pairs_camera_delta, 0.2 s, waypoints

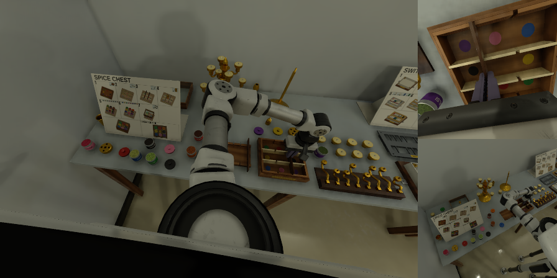R 377 75 720, 0 56 83, -99 -12 8, 4. Base. Head 8 56. Camera 689, 0 -55 -83

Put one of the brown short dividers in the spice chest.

position x=+0 y=-10 z=-15 rotation rx=+0.3 ry=-0.3 rz=-0.4 grip=-4
